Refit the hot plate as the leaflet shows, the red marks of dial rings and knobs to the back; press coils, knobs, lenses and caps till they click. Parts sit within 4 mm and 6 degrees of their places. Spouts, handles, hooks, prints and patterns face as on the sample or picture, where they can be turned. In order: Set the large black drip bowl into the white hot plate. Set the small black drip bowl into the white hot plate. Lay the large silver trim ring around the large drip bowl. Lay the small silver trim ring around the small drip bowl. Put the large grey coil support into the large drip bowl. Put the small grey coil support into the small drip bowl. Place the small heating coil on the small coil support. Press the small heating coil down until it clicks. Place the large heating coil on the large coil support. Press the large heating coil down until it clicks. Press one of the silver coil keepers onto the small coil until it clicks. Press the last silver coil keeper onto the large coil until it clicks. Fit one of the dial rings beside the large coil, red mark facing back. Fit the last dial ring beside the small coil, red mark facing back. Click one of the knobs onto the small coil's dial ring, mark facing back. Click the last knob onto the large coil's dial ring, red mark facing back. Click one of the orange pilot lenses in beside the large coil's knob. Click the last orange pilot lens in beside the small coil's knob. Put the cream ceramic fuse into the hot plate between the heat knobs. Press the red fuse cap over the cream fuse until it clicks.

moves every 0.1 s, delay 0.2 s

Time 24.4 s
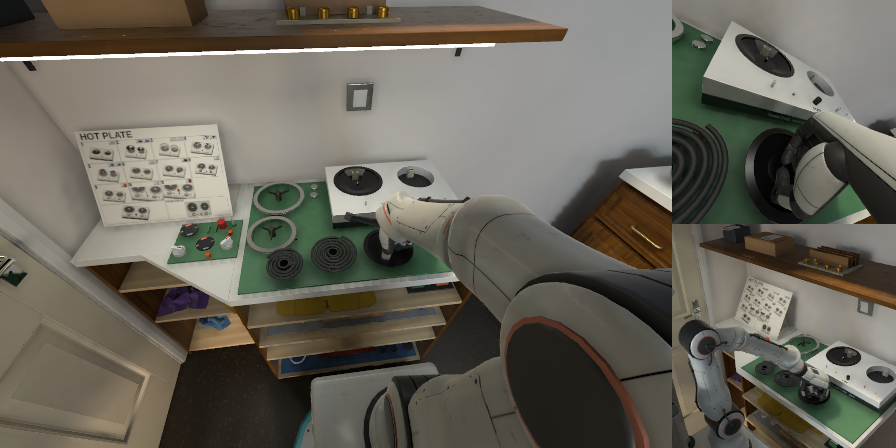C546 R540651374498600496540505591000t525551655i526581656m509562605r486557594l470555584e535528258 E493546

Rt500500499i500499499
Rt501504497i501496497m500500497r500500497l500500498
Rt501508496i502492495m500499495r500500496l501500496
Rt501509496i502491495r500500496l501501496
R500499500t501510496i502491495m500500495r500500496l501501496
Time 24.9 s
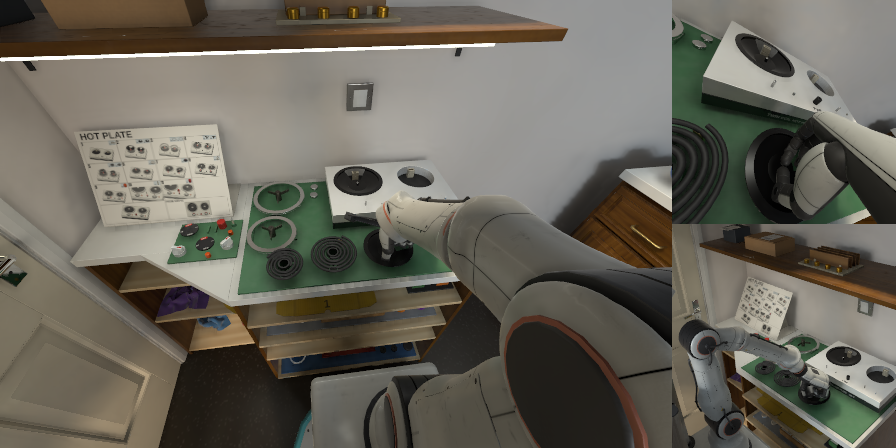C546 R540651374498600496540505591000t524552655i526578657m509562605r486557594l470555584e535528259 E493546

Rt501509496m500500495r500500496l501501496
Rr500501496
Rm500500496r500501496l500501497
Rm500500496r499501496l500501497
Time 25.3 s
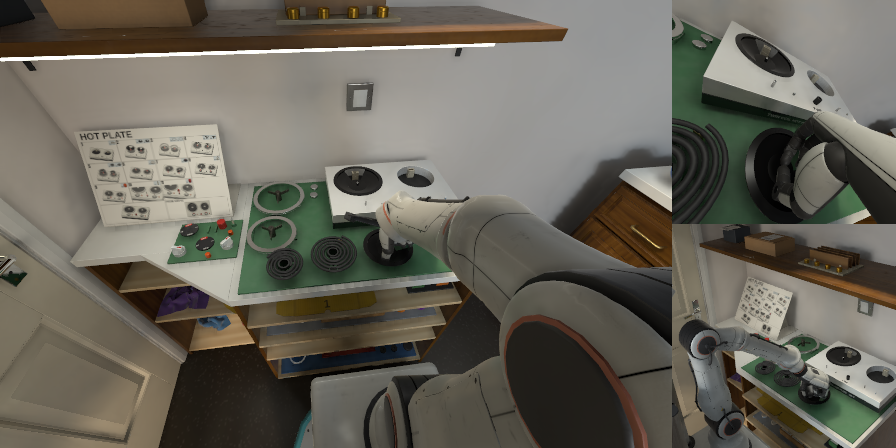C546 R540651374498600496540505591000t525554654i527577656m509561598r486557587l470557579e535528259 E493546

R500498500
R501492500m500501496r499501497l500501497
R501484500
R501473501
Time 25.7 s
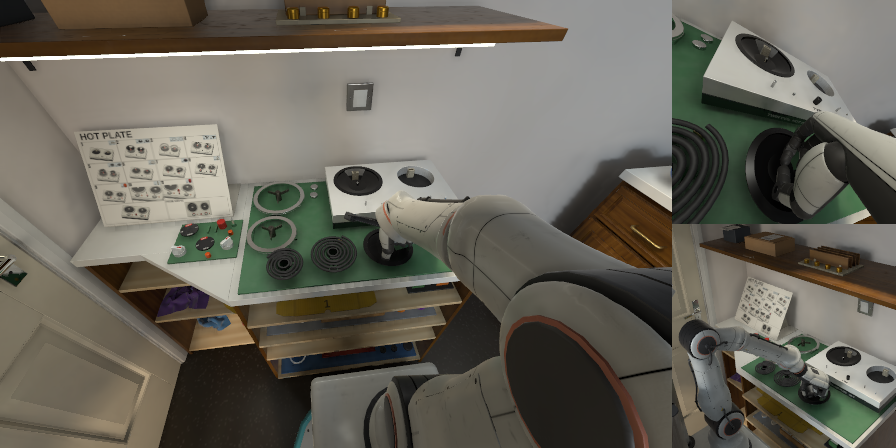C546 R540651374498600496540505591000t525554654i527577656m509561593r486558583l470558575e535528258 E493546

R502464503500499500500m500502498r500502499l500501499
R504459508500496500500
R506459514500493500500
R510463522500490500500r500502499
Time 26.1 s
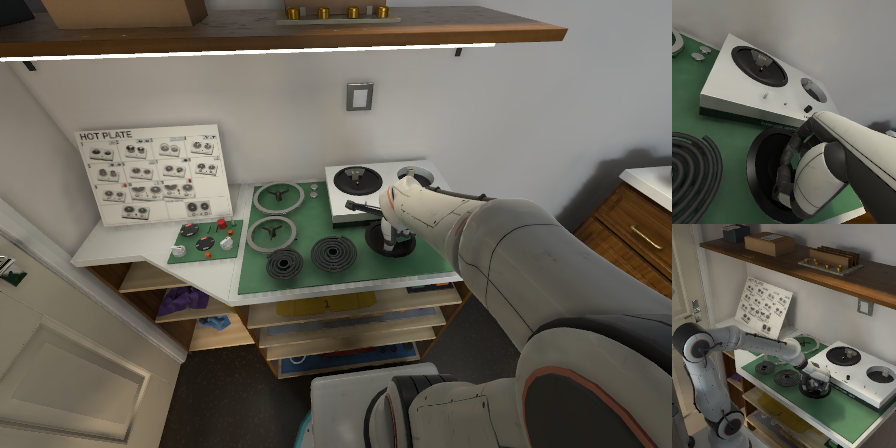C546 R540640375498600496540505592000t525554653i527577656m509563590r486559581l469559573e535529252 E493546

R513469529499486500500
R516480535499484500500
R518490538500482500500
R518497538501482501500
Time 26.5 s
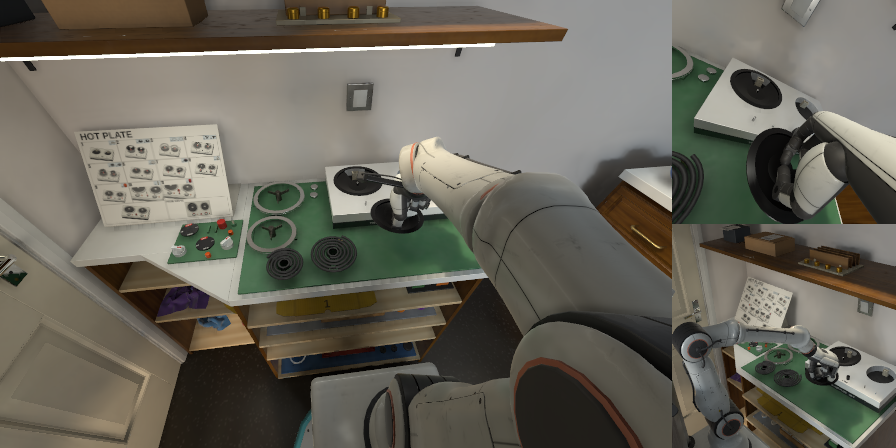C546 R544625383498600495526505597000t524554653i527577656m509564589r486561580l469560572e534528255 E493546

R518500538502482501500
R518502538502482500500
R518502538501482500500
R518502538501482500500
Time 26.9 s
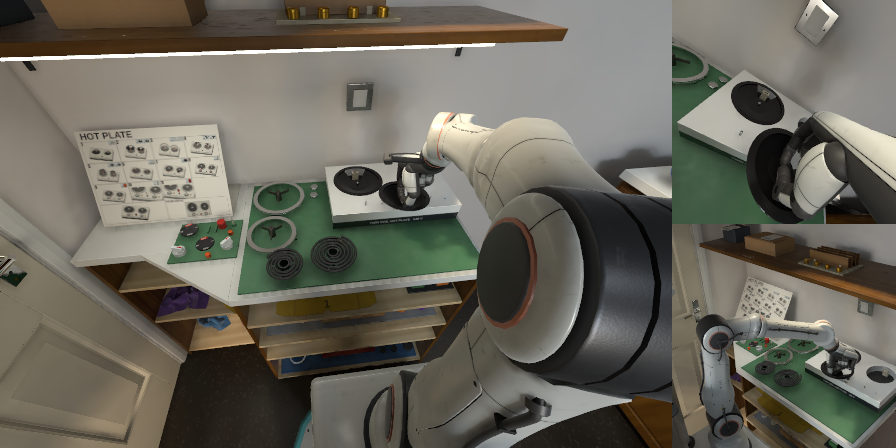C546 R551622400499600494499506600000t524554653i527577656m509564589r486561579l469560572e536528273 E493546

R518502537501482500500
R517502536501482501500
R517502537501482501500
R517502537501482500500
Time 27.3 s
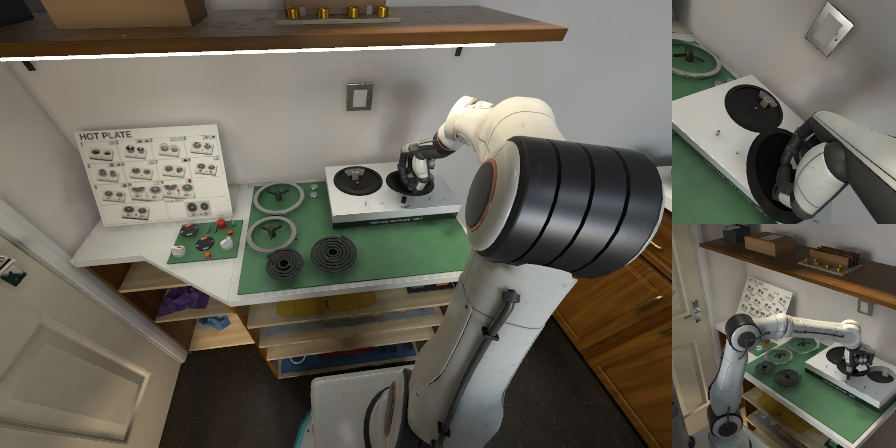C546 R559623417501600494471506596000t524554653i527577656m509564589r486561579l469560572e544533294 E493546

R517502537501483500500
R516502534501484501500
R514501530501486501500t503508497i501490495
R512503526501487500500
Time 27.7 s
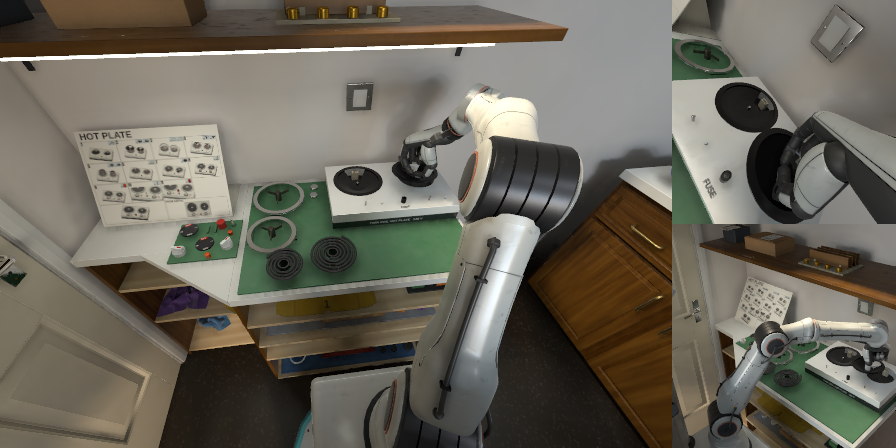C546 R567624433502600495446505584000t524554653i527577656m509564589r486561579l469560572e553544315 E493546

R510510522501489500500
R508516516501492500500
R504515508
R501509502
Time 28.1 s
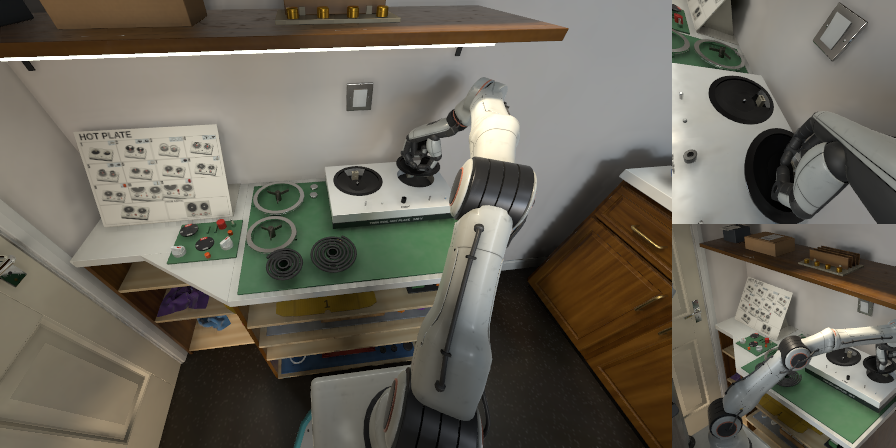C546 R572625444502600496431505572000t526554654i527577656m509564589r486561579l469560572e560562331 E493546

R500504499501500500500
hold
hold
hold
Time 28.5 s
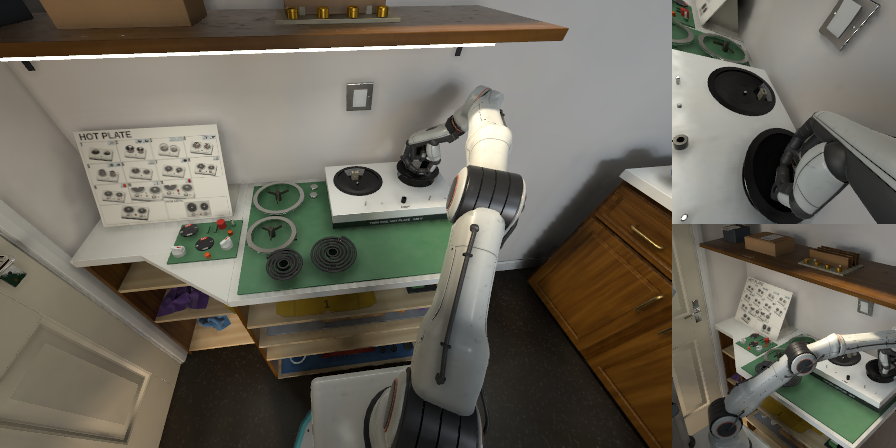C546 R573632447502600496428504569000t526554654i527577656m509564589r486561579l469560572e562567334 E493546

hold
hold
R498498498
hold
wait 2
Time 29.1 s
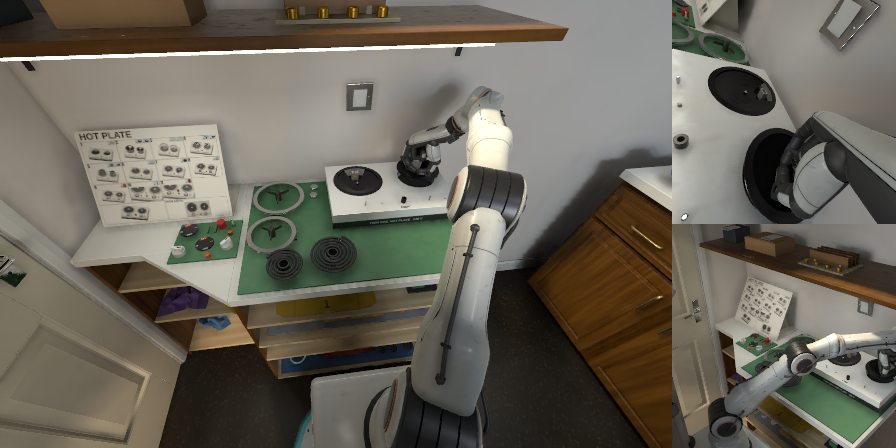C546 R573632447502600497428504569000t526554654i527577656m509564589r486561579l469560572e562566334 E493546

Rt500509496
hold
hold
R500500499499496500500
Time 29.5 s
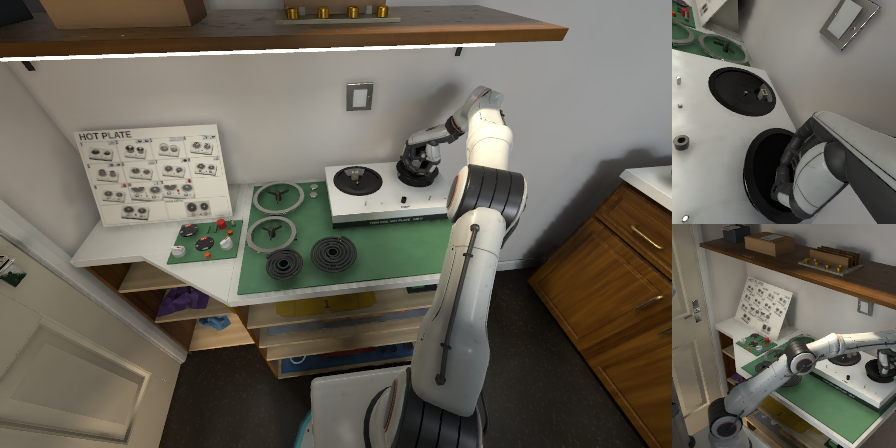C546 R573632447502600497428504569000t526554654i526577656m509564589r486561579l469560572e562566334 E493546

R500501499499492500500
R500505500499491500500
R500506499499493501500
R500510499499496501500
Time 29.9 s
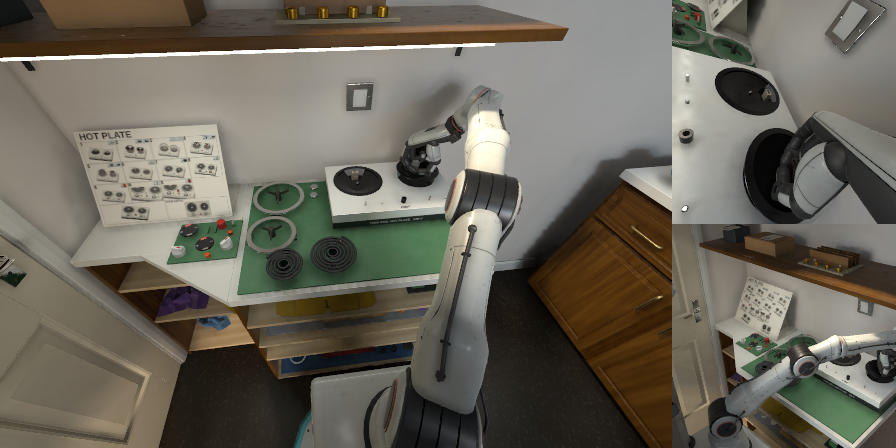C546 R573632447502600496424504564000t526554654i526577656m509564589r486561579l469560572e563570336 E493546

R500512498
R499513498
R499510499
R500505499
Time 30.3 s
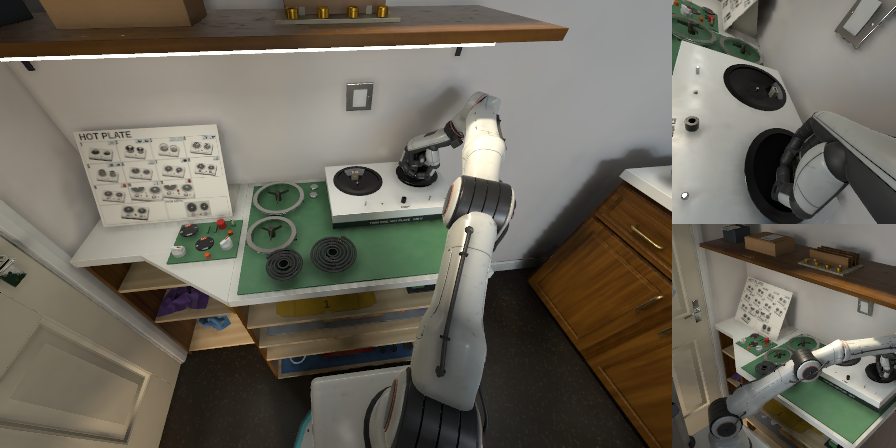C546 R573637447502600495419504559000t525554654i526577656m509564589r486561579l469560572e564575339 E493546

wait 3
Rt500504498i501495497
Rt500501500i500499500
Rt500499500i500501500
Rt500498500i500502500
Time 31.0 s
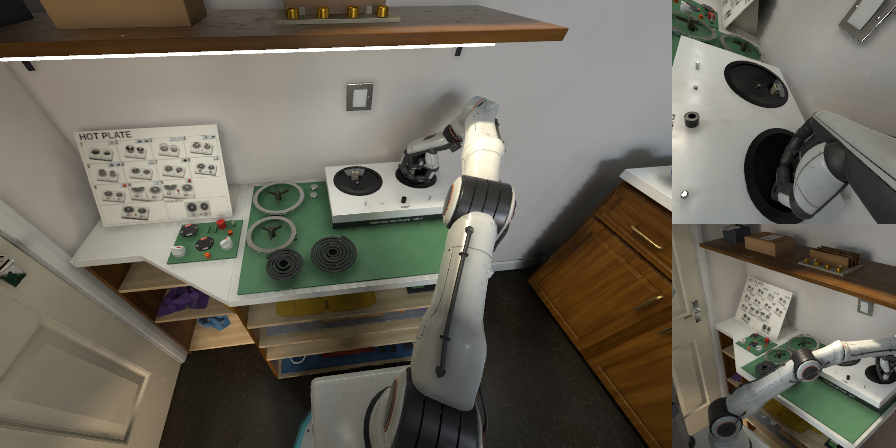C546 R573640447502600495419504559000t525553654i526578657m509564589r486561579l469560572e564575339 E493546

Rt500498500i500502500
Rt500497500i500503500
Rt500495500i499506500m500498506r500497504l501498504
R499499499t499496500m500497510r500498504l500498504
Rt499499500i499504500m499498512r500497509l501497508
Ri499503500m499500509r500499506l500499505
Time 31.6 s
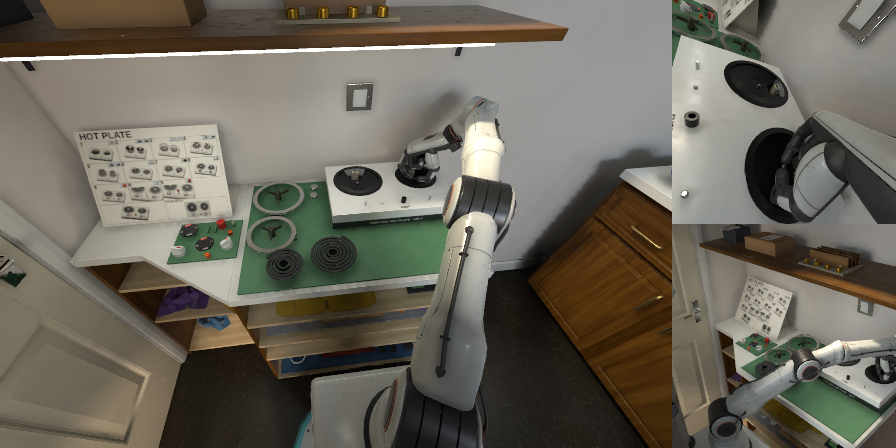C546 R573640447502600495419504559003t525548654i526583657m509563592r486560582l469558574e564575339 E493546

Ri499503500m500501506l500500504
Rm500500503r500500503l501500502
Rm500500503l501500502
Rr500500503l501500502
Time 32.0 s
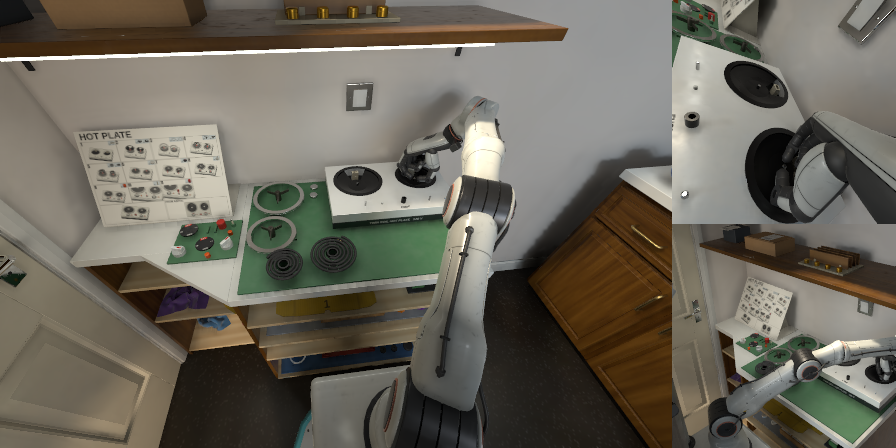C546 R573639447502600495419504559004t525548654i525586656m509562603r486558589l469557581e564575339 E493546

R499495499i499501501m500501501r500500503l500500502
R499488499r500499503l500499502
R499479499t500503499i500497499m500501499r500499500l501499500
R500472499t500500501i500498500m500500501r500500501l501499501
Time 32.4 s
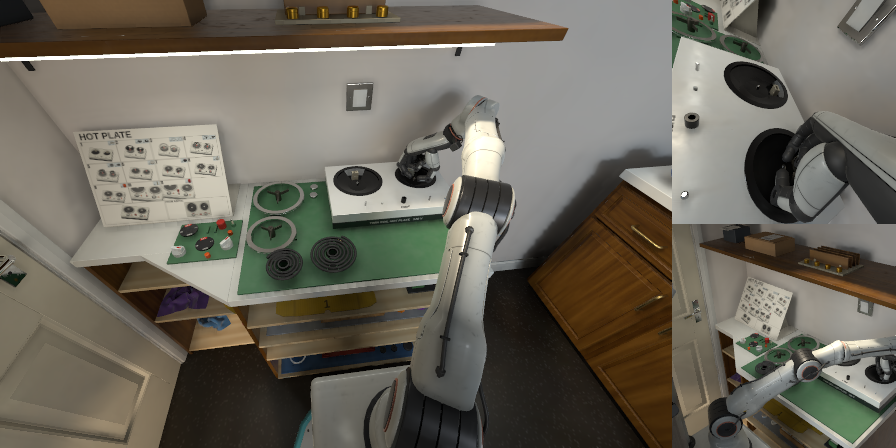C546 R573638447502600495419504559004t524548654i525587657m509562605r486558593l469556583e564575339 E493546

R500472498t500499501m500500501
R499479498l500500501
R499488498t500499500
hold
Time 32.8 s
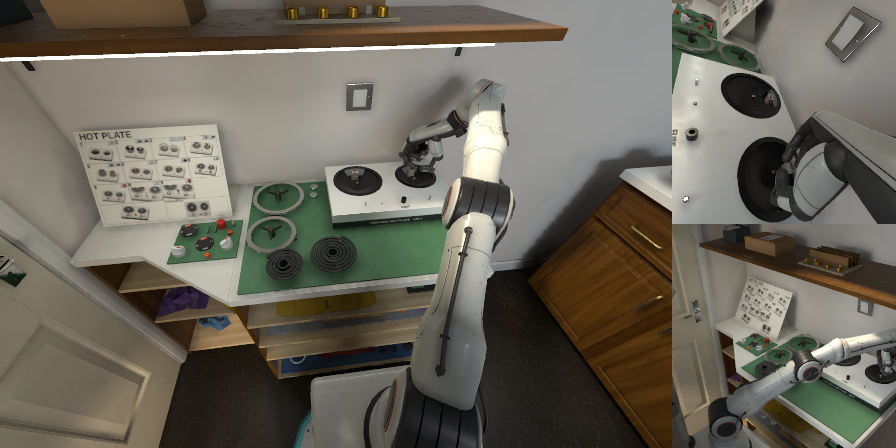C546 R573628447502600496419504559004t524549655i525586657m509562605r486557594l470555585e564576339 E493546

hold
hold
R500499499
hold
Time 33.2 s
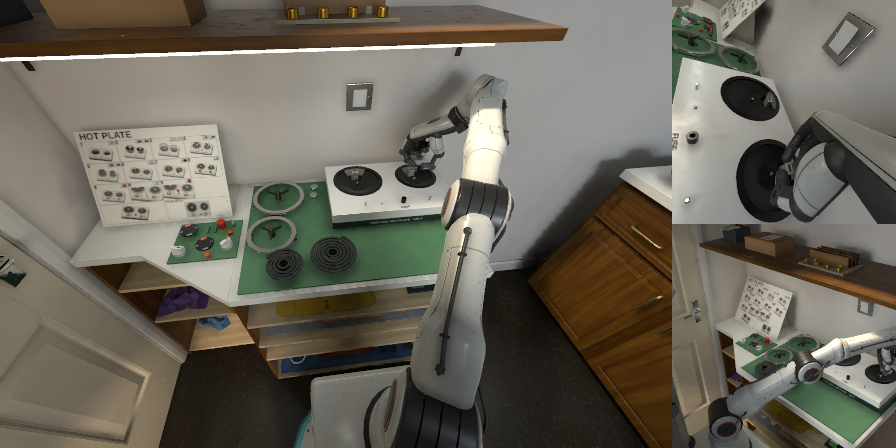C546 R573626447502600495419504559004t524548655i525586657m509562605r486557594l470555585e564577340 E493546

hold
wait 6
R499496499
R499494499
hold
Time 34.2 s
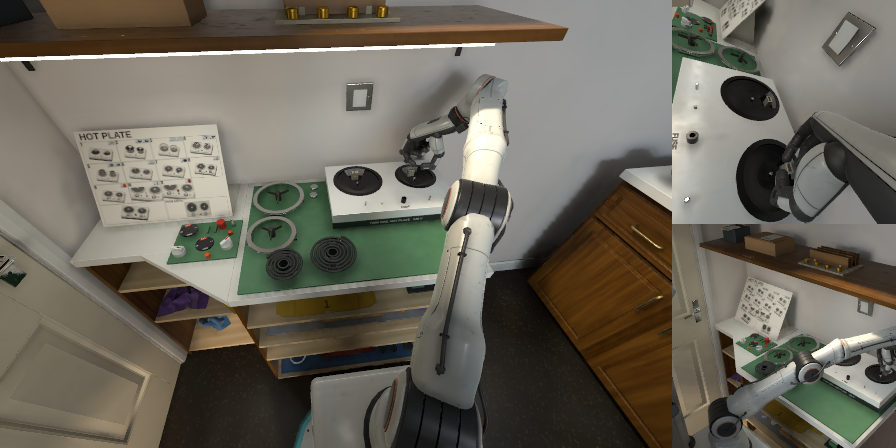C546 R573626447502600495419504559004t524548655i525586657m509562605r486557594l470555585e565578340 E493546

hold
hold
Rt500499501i500502502m500500501
Rt500490510i498514514m499498513
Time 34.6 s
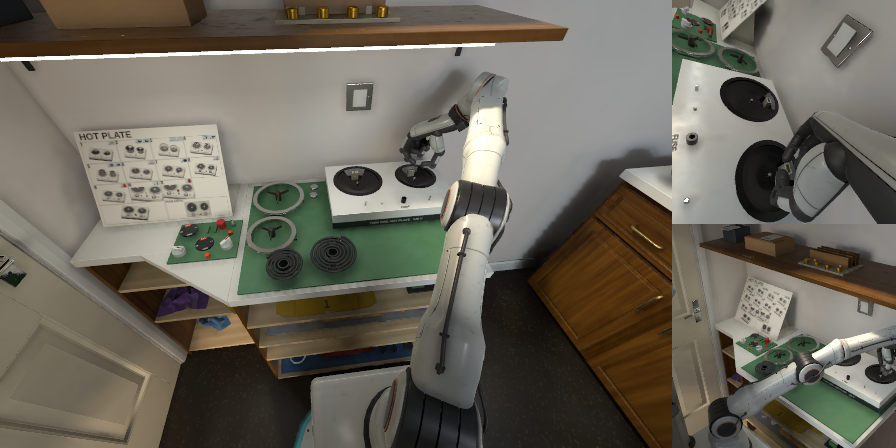C546 R573625447502600495419504559004t524548655i525586657m509562605r486557594l470555585e565579341 E493546

Rt499471521i499535521m497515544
Rt500452520i503551516m497554566
Rt498453510i509544505m497582554
Rt498467500i508521500m503569525
Rt498484497i506507499m504535503
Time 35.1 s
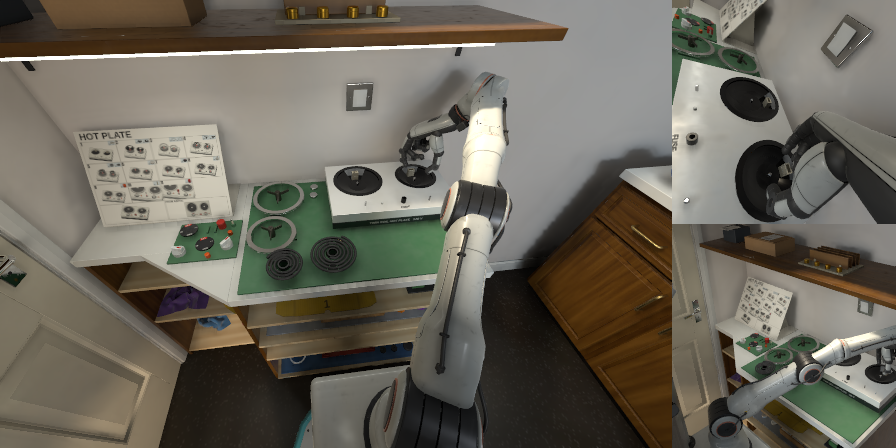C546 R573625447502600495419504559060t524518676i524623679m506578654r486557594l470555585e565579341 E493546

Ri503503499m503512499
hold
R500494498
R499487498
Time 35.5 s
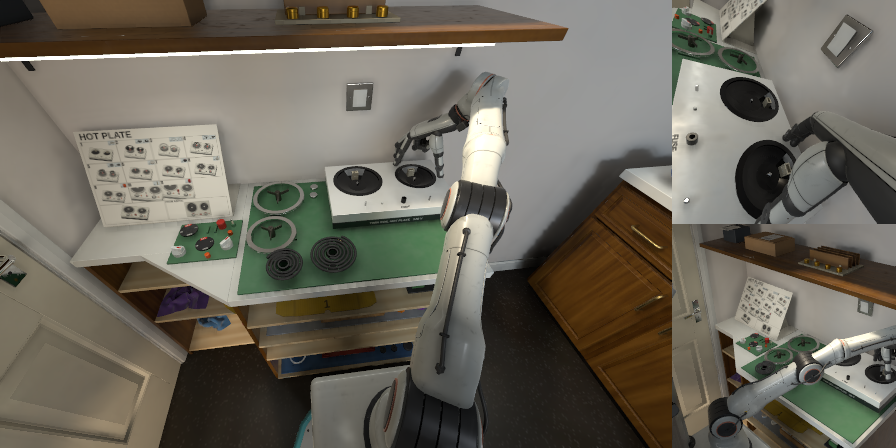C546 R573625447502600495419504559136t522485675i533646678m509647678r486557594l470555585e565579341 E493546

R492482497t500505501i500492501m500495500
R479480494501500500500t500510501i500486501m500489500
R467483491t500513501i500486501m500488500
R461492489t500513500i500489500m500488500
